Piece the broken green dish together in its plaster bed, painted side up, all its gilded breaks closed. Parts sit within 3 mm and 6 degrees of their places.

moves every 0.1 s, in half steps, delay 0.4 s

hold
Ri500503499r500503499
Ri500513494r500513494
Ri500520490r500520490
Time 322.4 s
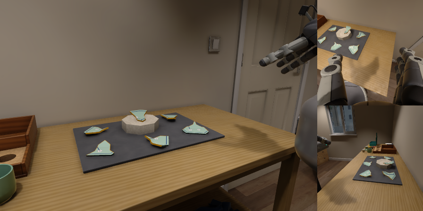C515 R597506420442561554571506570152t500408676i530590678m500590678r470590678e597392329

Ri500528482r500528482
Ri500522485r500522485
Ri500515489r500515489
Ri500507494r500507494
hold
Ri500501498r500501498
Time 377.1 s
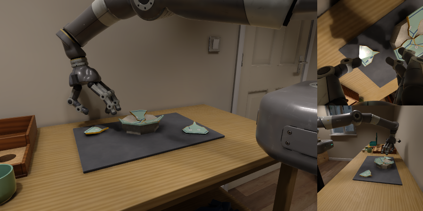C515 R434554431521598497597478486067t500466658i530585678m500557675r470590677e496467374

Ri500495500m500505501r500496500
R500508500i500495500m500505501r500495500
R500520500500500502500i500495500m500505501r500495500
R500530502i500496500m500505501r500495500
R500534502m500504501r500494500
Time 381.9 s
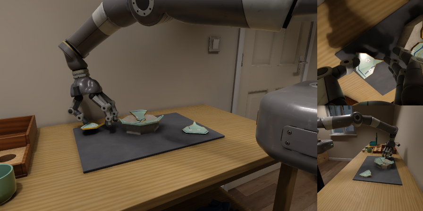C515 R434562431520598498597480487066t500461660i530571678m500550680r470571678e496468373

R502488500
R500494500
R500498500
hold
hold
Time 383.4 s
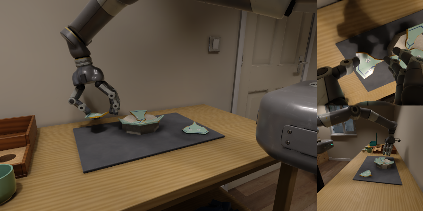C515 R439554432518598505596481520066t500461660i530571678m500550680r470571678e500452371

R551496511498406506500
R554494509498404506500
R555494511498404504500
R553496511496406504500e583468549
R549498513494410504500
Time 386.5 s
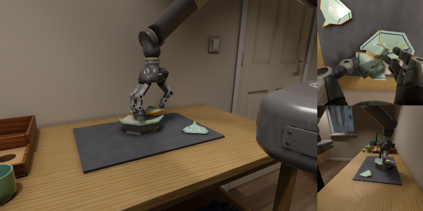C515 R491555444503599490413497450066t500461660i530571678m500550680r470571678e558434403

R502506500
R500502500
hold
hold
hold
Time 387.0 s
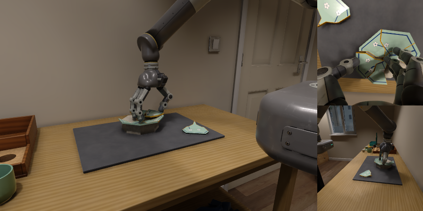C515 R491559443504600491413499450066t500461660i530571678m500550680r470571678e557436403

Rt500501500m500515499
Rt500501500
Rt500499500m500515499
Rt500499500m500510499
Rm500502499
Rm500499499
hold
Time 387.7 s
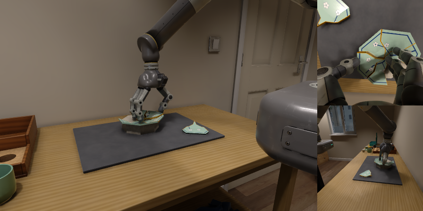C515 R491559443504600491413499450076t500462659i530571678m500562680r470571678e557436403

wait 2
R500496500498500506500
R500492500493500510500
R504488502491500514500
R504488504491500516500
R508490506491500516500
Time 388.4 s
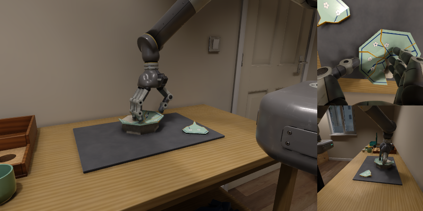C515 R491559443503600491414498450080t500461659i530571678m500565679r470571678e558436403

R507494514491500516500e545520519
R500504540491500516500
R491514562493500514500
R488518543493500510500
R491516512
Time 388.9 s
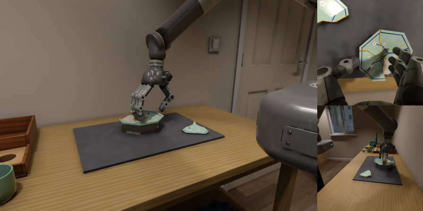C515 R492556444491598483415483450080t500461659i530571678m500565679r470571678e568438407

R496510494500500502500
R496506494
R496504496
R494504494
R494502492
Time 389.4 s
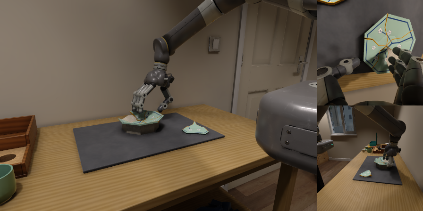C515 R490559453482596478417473451080t500461659i530571678m500565679r470571678e569447412

R496500494
hold
R500498500
R500492500
R502484502
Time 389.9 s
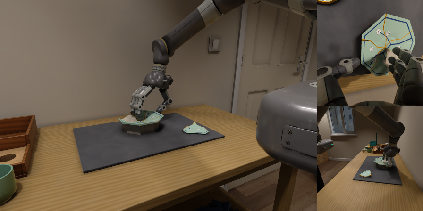C515 R489560451482596478417473451080t500461659i530571678m500565679r470571678e569447412

R502474502502500496500
R500468502507500490500
R498464498509500486500
R498464498509500486500
R500472500507500488500
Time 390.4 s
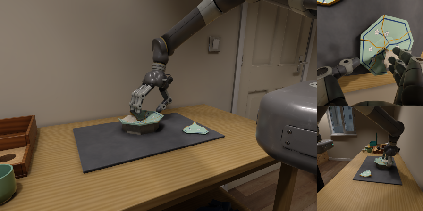C515 R489558452482596478417473451080t500461659i530571678m500565679r470571678e568445411

R500482500502500492500
R498490500500500496500
hold
hold
hold
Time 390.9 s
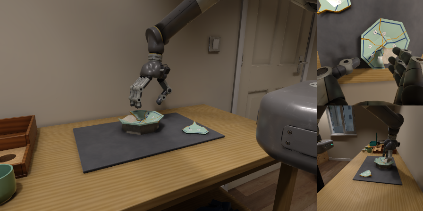C515 R489550452492599485415486450080t500461659i530571678m500565679r470571678e563438406

R506500496500508500500t500500503i500554479m500493499r500554479
R515500491500520500500t500505499m500489499
R525500485502534502500t500505498m500489500
R535500482502548502500m500487500
R547500475502566504500m500487495
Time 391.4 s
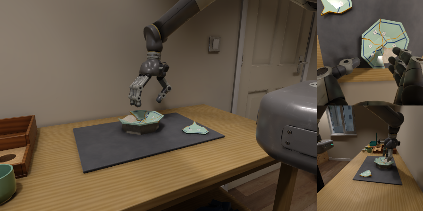C515 R489549451493599485413487452079t500461660i530582678m500564678r470582678e563437405

R558500469504580504500m500488491
R562500463504586504500t500498505m500487483e535432444
R560502461504588504500t500490511m500489487
R560506461504588502500t500496507i500499500m500496501r500499500e484432427
R560506463506588500500t500496502i500500499m500501500r500500499
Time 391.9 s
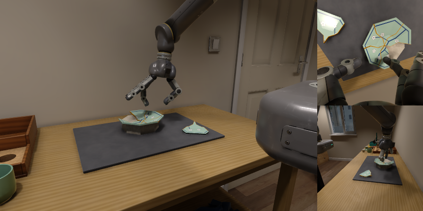C515 R500549446485599494401485502053t500466658i530624657m500543673r470624657e572424397

R556506465506586500500t500503493i500501499m500498497r500501499
R556508467504584498500t500504493m500499494
R554510469504580498500t500504495m500498496
R548510471504574496500m500499499
R544510472504568496500
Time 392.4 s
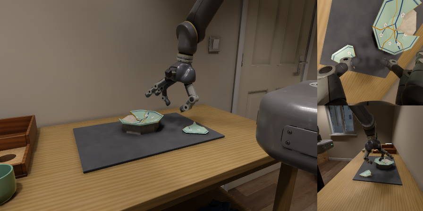C515 R516551436485598513436480575049t500462663i530624657m500534664r470624657e568407378

R537508478504558496500t500499503i500499501m500496499r500499501
R529506482502546496500t500505500i500495504m500487495r500495504
R517504489500528496500t500499501i500499500m500498500r500499500
R508504494500514496500t500507497i500496503m500493498r500496503
R504502498t500499500i500503497m500507503r500503497
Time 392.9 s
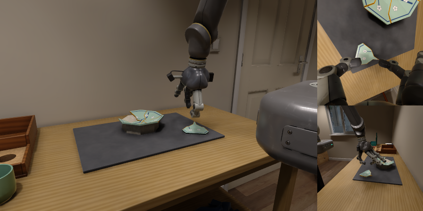C515 R530553429498597523498477597043t500465658i530625657m500532660r470625657e555402366

Ri500503498r500503498
hold
hold
Ri500493505m500494503r500493506
Ri500495504m500501503r500495505
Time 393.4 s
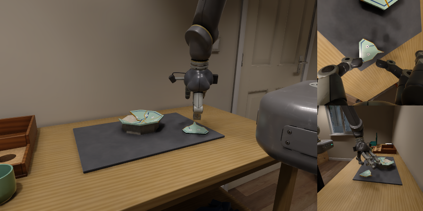C515 R532554427503597523511477597038t500468658i530624658m500528659r470624657e550402363

Ri500495504m500507503
Rm500508504r500498502
hold
Rm500503503r500499500
Rm500503503r500502498
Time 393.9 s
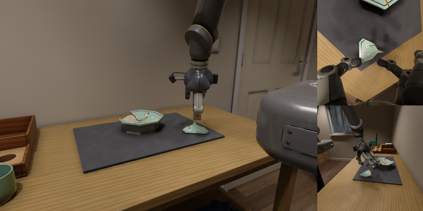C515 R532554427503597523511477597042t500466658i530620661m500531663r470620661e550402363

Rm500504503r500504497
Rm500504503r500505496
Rm500504503r500505496
Rm500504502r500500499
Rm500504502r500500499
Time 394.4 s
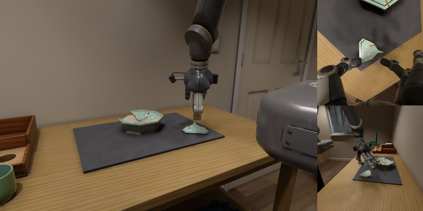C515 R532554427503597523511477597050t500466658i530619662m500539668r470618663e550402363

Rt500500499m500504502r500502498
Rm500504502
Rm500504502r500505496
Rm500504502r500505496
Rm500504502
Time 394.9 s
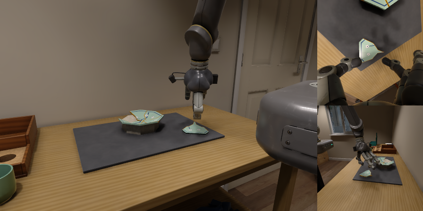C515 R532554427503597523511477597056t500466659i530619662m500545672r470618663e550402363

Rm500504502r500501499
Rm500504502r500501499
Rm500504502
Rm500505502
Rm500505502
Rm500505501
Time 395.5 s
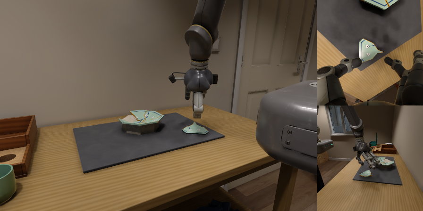C515 R532554427503597523511477597064t500466658i530619662m500554676r470621661e550402363

Rm500505501
Rm500506501
Rm500505501
Rm500505501
Rm500505501
Rm500505501
Rm500506500
Rm500506500
Rm500506500
Rm500505500
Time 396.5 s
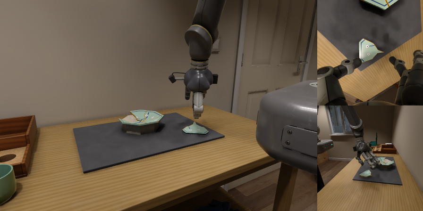C515 R532554427503597523511477597081t500466658i530619662m500571680r470621661e550402363

R500506500m500505500
R500518500m500505500
R500528500500502500500m500505499
R500536502m500506499
R500538500m500506499
R500538500498500500500
R500532500m500504499
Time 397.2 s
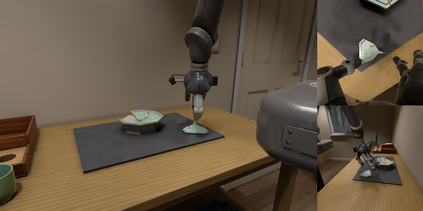C515 R532557427503597523512477597092t500466658i530619662m500581680r470621661e548404366

R500528500
R500520500
R500514500
R500508500
R500504500
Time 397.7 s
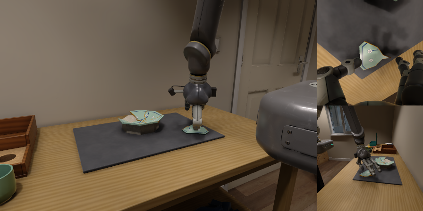C515 R532567427503598522512478597098t500466658i530619662m500588678r470621661e543410372

R500502500
hold
hold
Rm500498500
Rm500495501
